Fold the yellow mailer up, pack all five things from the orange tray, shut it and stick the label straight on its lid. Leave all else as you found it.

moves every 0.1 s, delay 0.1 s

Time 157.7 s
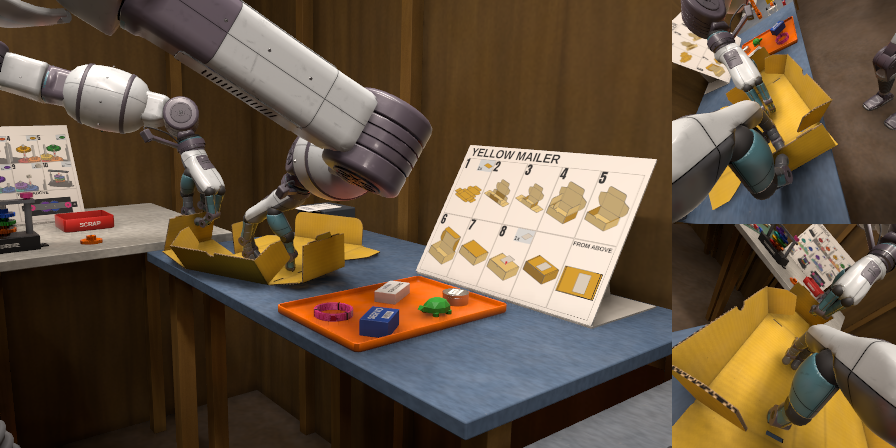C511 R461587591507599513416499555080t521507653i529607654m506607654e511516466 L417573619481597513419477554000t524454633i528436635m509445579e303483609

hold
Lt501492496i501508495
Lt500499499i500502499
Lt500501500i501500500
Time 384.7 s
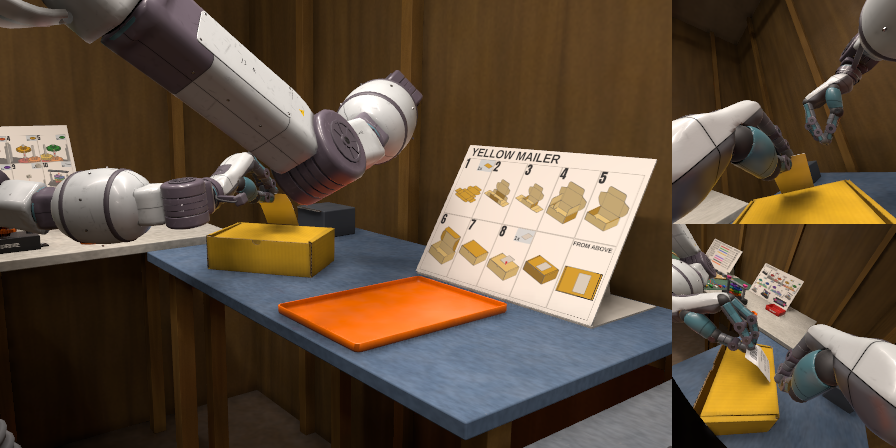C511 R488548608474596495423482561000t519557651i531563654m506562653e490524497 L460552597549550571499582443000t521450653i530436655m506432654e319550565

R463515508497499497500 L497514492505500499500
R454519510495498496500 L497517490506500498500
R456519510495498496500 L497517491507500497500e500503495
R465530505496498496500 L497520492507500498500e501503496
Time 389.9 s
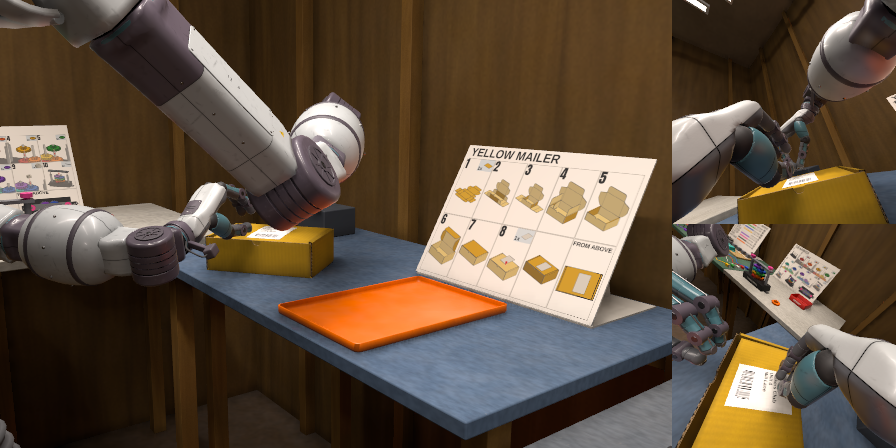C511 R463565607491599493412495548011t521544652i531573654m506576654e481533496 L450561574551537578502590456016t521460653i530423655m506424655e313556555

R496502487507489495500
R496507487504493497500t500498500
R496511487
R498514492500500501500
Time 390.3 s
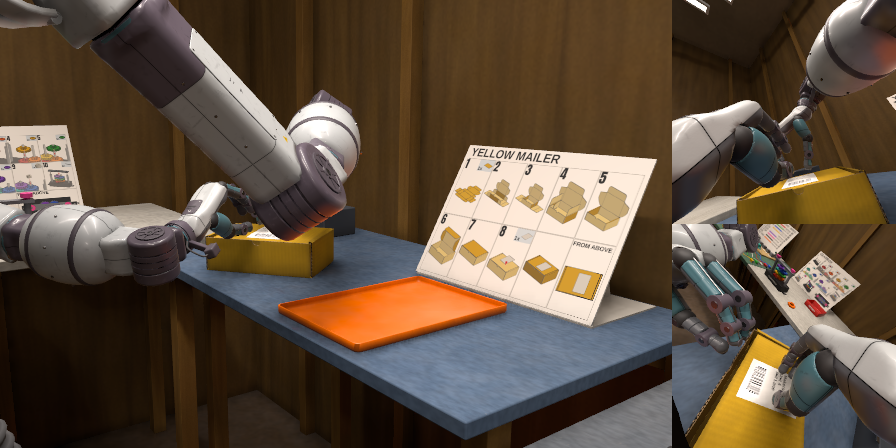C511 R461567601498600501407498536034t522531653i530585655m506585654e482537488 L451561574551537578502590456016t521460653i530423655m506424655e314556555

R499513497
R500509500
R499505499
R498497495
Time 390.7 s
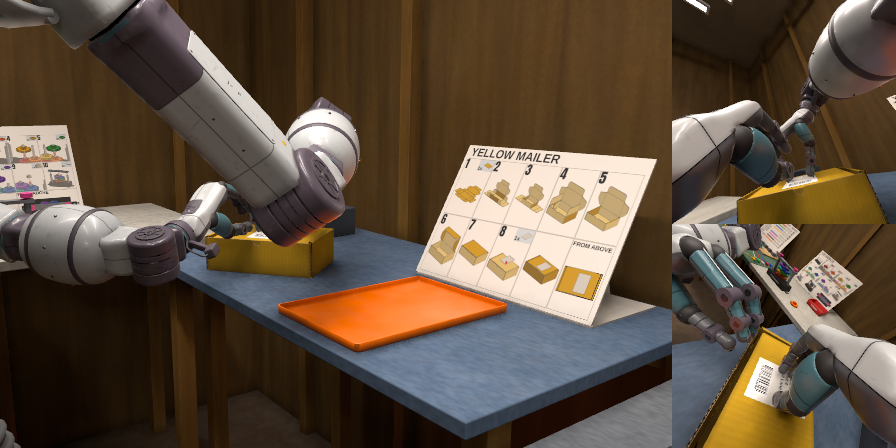C511 R461569601498600501407498536034t522531653i530585655m506586654e482537487 L451561574551537578503590456016t521460653i530423655m506424655e314555555

R497490490
R495489483
R493495477
R495504481
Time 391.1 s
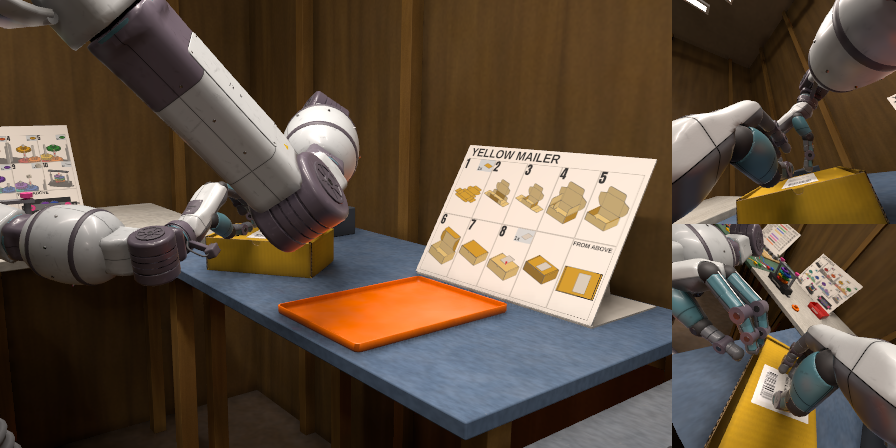C511 R459566595498600501407497536034t521531653i530585655m506586654e483539483 L451561575551537578503590456016t521460653i530423655m506424655e314556555

R497508491
R499512498
R500513500
R500508500
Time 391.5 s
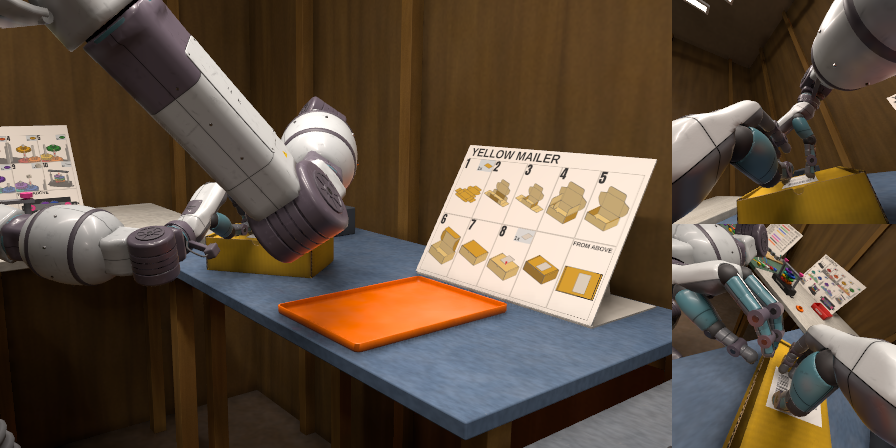C511 R458569591497600501407497536034t522531653i530585655m506586654e483541478 L451561575551537578502590456016t521460653i530423655m506424655e314556555

R501504501
R502496506
R504487513
R507484525
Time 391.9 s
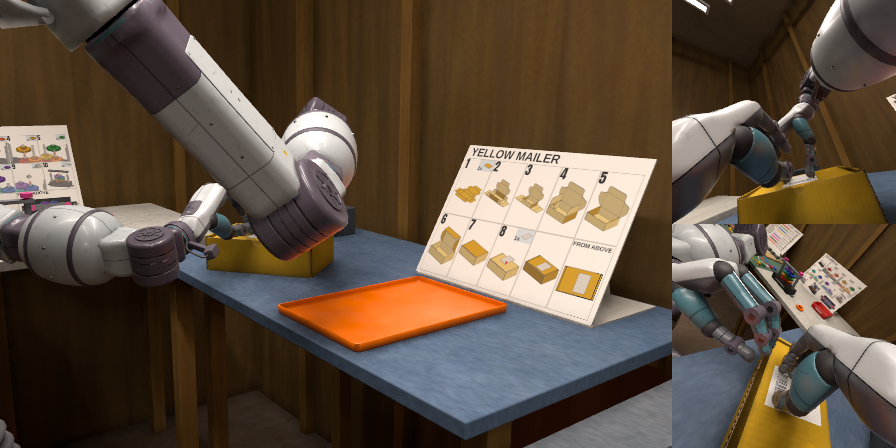C511 R459567594498600501407497536034t522531653i530585655m506586654e483540481 L451561574551537578502590456016t521460653i530423655m506424655e314556555

R510489534
R510498535
R509503530
R505507519
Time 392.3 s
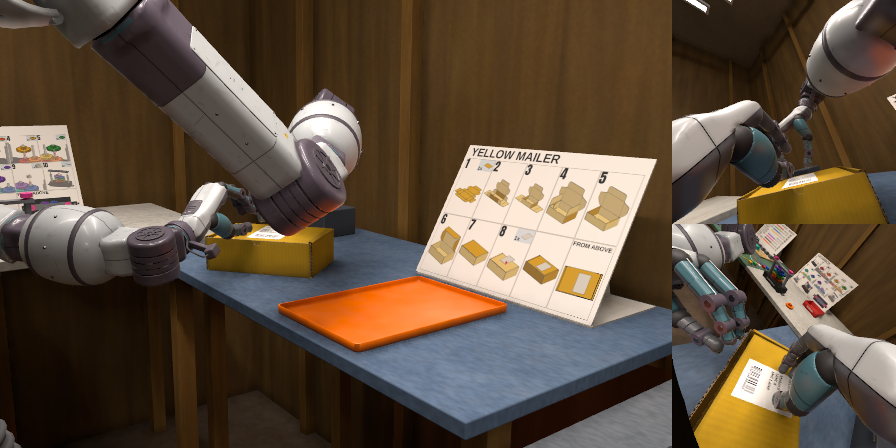C511 R462565606497600501407497536034t522531653i530585655m506586654e483534492 L451561575551537578503590456016t521460653i530423655m506424655e314556555

R502509508
R501512501
R500512499
R500508500
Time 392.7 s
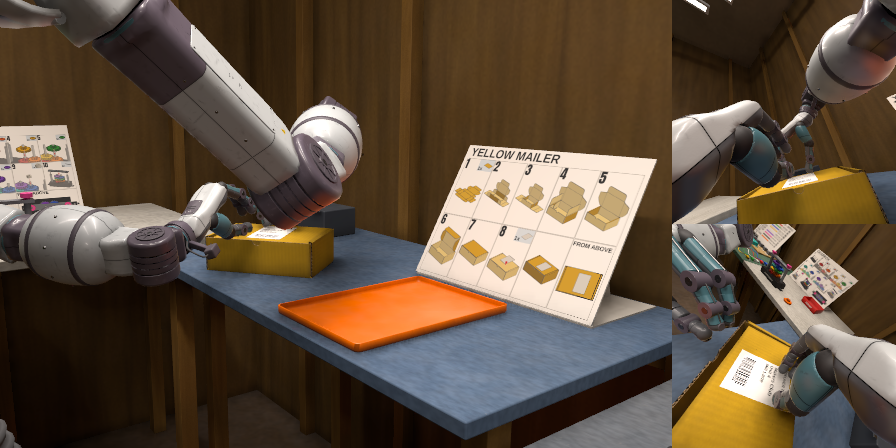C511 R464569610497600501407497536034t522531653i530585655m506586654e481533496 L451561574551537578502590456016t521460653i530423655m506424655e314556555

R500504500
R500491500
R502477499500501501500
R515468497499505505500
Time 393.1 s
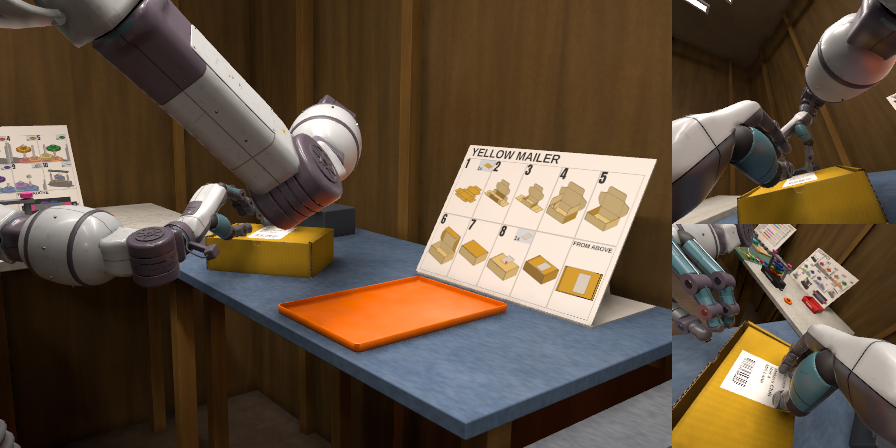C511 R464566610498600501407498536034t522531653i530585655m506586654e481533496 L451561574551537578502590456016t521460653i530423655m506424655e314556555

R528471494498509509500
R536475493497511510500
R538477493497512510500
R541480494497512511500
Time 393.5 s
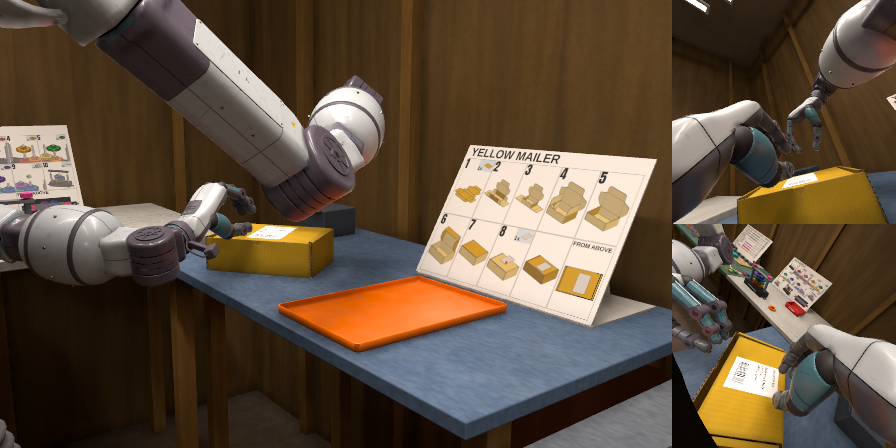C511 R475554607486599499413488548034t521531653i530585655m506586654e486529494 L451561574551537578502590456016t521460653i530423655m506424655e314556555

R538484494497511510500
R524490496498507506500
hold
hold
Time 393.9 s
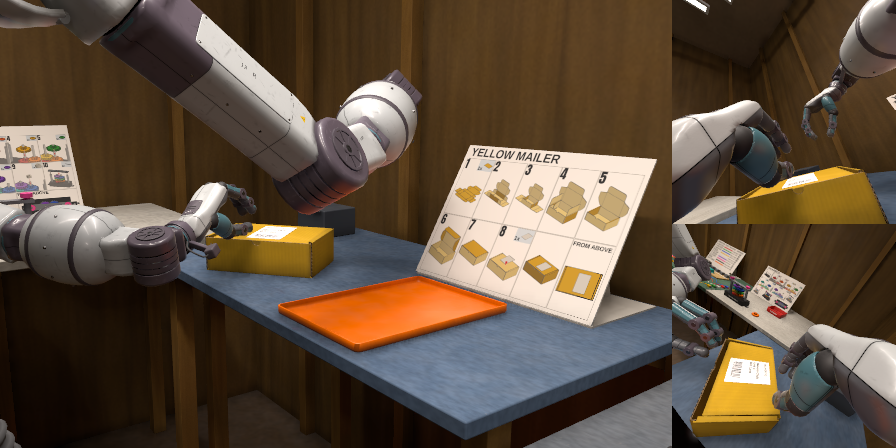C511 R488548605474597498422480560034t521531653i530585655m506586654e491526492 L451561574551537578502590456016t521460653i530423655m506424655e314556555

hold
hold
hold
L500500499
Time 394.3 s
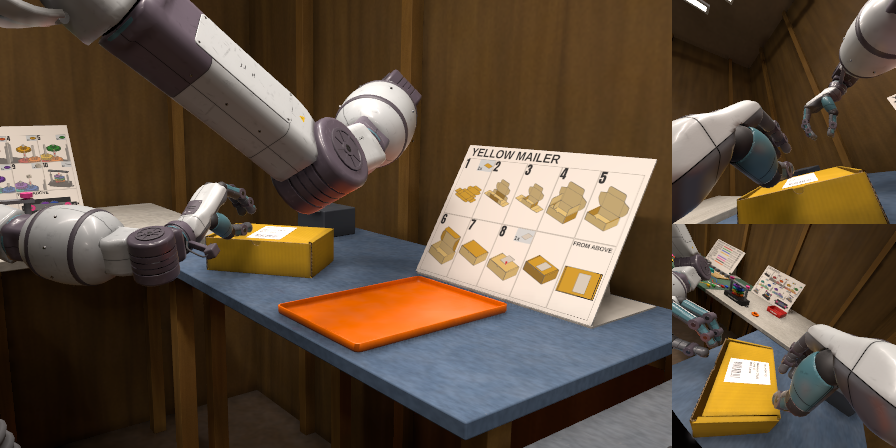C511 R487548605475597498422481560034t521531653i530585655m506586654e491526492 L451561575551537578502590456016t521460653i530423655m506424655e314556555

hold
L500500499
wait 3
R506493495t500498500i500503500m500502500 L494483504498503500500t500504501i500497500m499497500
R512485490t500494500i500506500m500505500 L488466508497506500500t500507501i500493500m499493500
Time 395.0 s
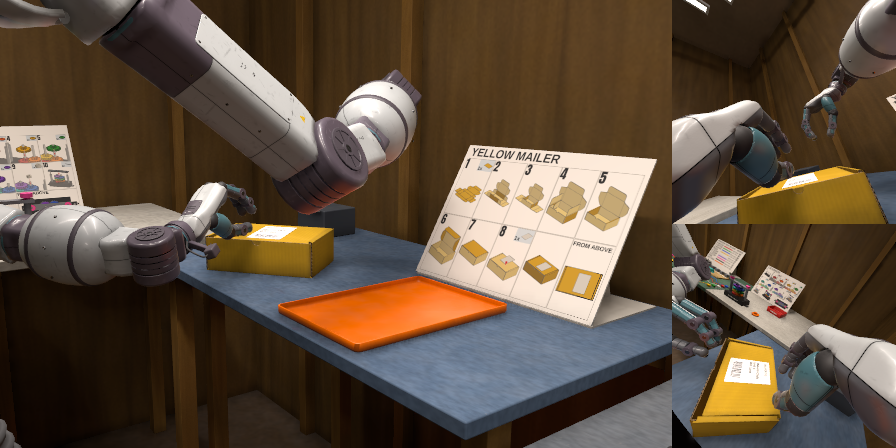C511 R487548605475597498422481559034t521531653i530585655m506586654e491526492 L451561574551537577502590456016t521460653i530423655m506424655e312555556

R514481487t500491500i500509500m500509500 L483461514496507501500t500510500i500490500m500490500e471479525
R513484486t500489500i500511500m500511500 L479468517496507501500t500511500i500489500m500489500e468476526
R515485486t500488500i500511500m500511500 L475474525497506500500t500512500i500489500m500489500e463473526
R515485487t500488500i500511500m500511500 L473481529497506500500t500512500i500489500m500489500e459469524
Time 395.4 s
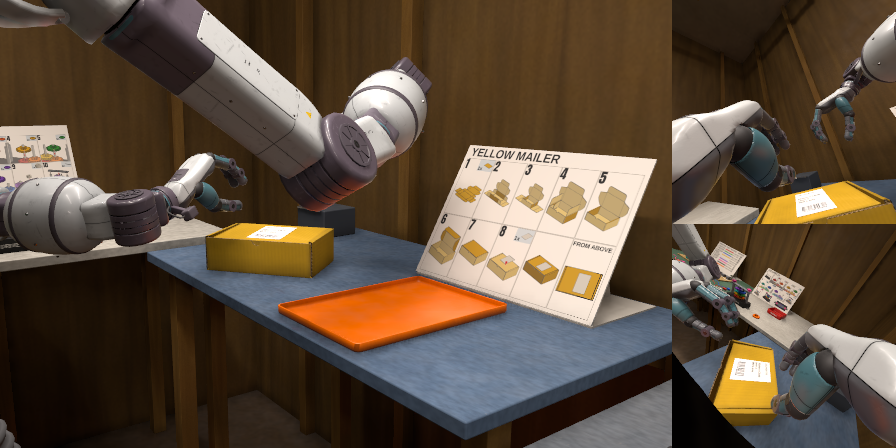C511 R494540600475597499422481560054t521521653i530596655m506596655e495524488 L443546580558542570497587451038t521471653i530412655m506412655e298545566

R515487486t500488500i500511500m500511500 L472486531496507501500t500512500i500489500m500489500e456466522
R515487484t500492500 L471486532496507501500t500512500i500489500m500489500e456463520
R515487483m500504500 L471486531497506500500t500512500i500489500m500488500e457461518
R515488485 L473486529497506500500i500492500
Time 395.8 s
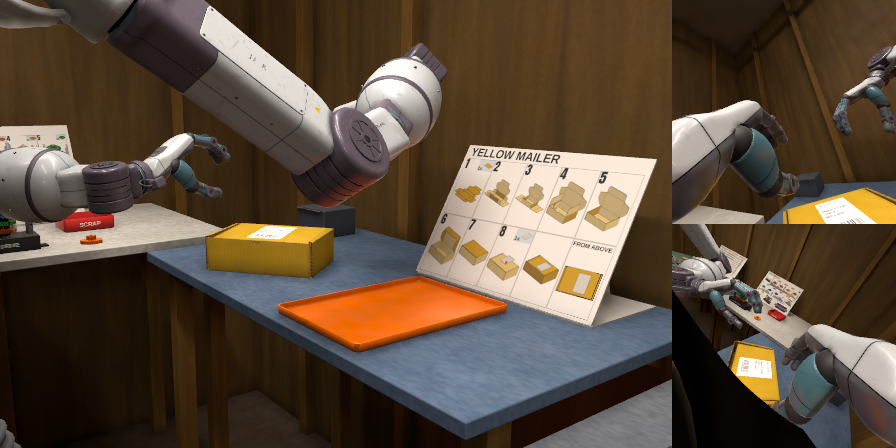C511 R500534593475597499422480560079t521508654i530608655m506608655e499522484 L431539594564547561491584446066t521485654i530398655m506399655e279529575

R510493491 L483491518
L494498506
hold
hold
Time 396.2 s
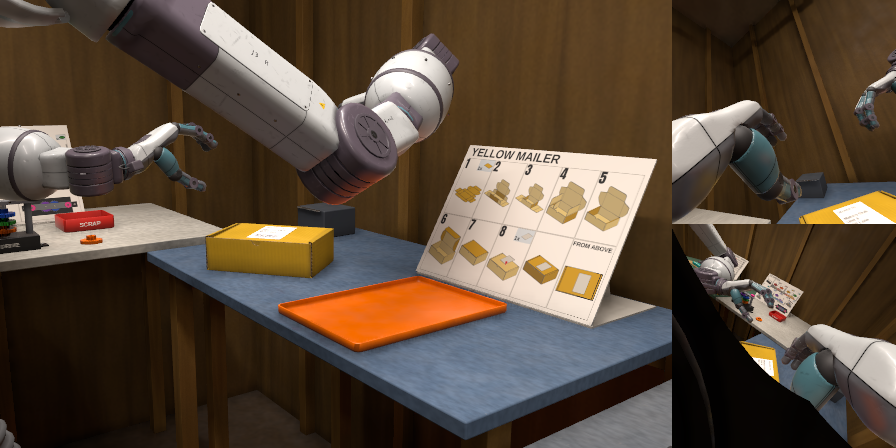C511 R503532590475597498422481560080t521508654i530608655m506608655e501521483 L425536600566548557488583445079t521492654i530392655m506392655e273523577

hold
hold
hold
L500500500
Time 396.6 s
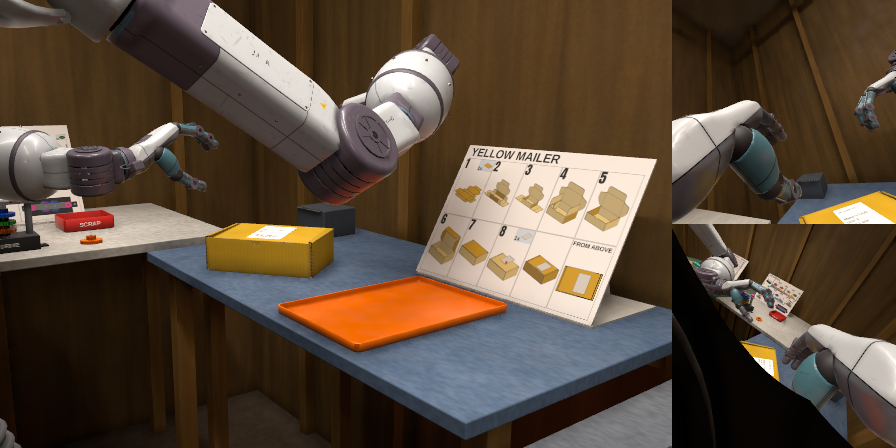C511 R503532590475597498422481560080t521508654i530608655m506608655e501521483 L425536600566548558488583445079t521492654i530392655m506392655e273523577

R500500500
hold
hold
hold
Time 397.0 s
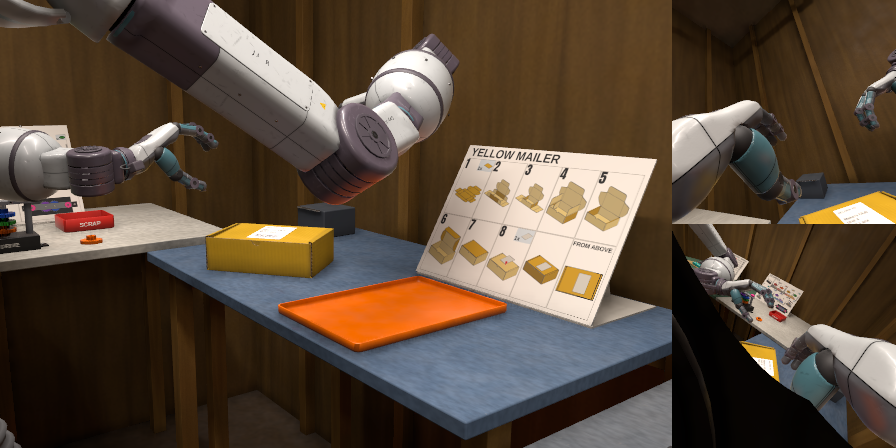C511 R503532590475597498422481560080t521508654i530608655m506608655e501521483 L425536600566548558488583445079t521492654i530392655m506392655e273523577

hold
hold
hold
hold
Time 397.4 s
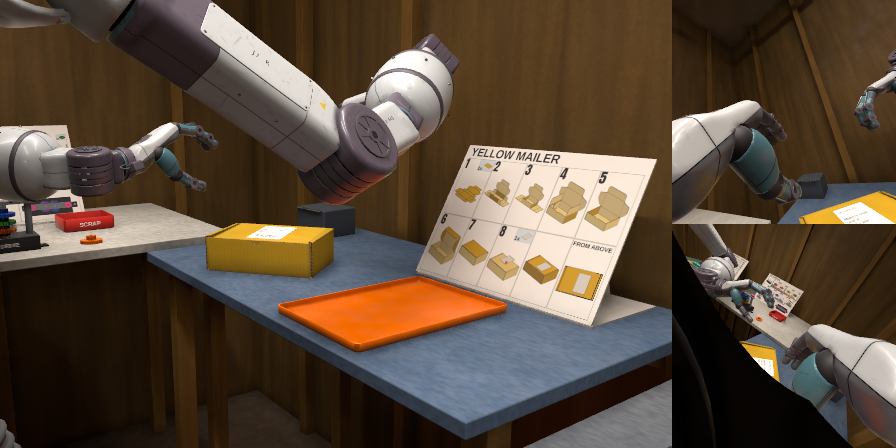C511 R503532590475597498422481560080t521508654i530608655m506608655e501521483 L425536600566548558488583445079t521492654i530392655m506392655e273523577

done
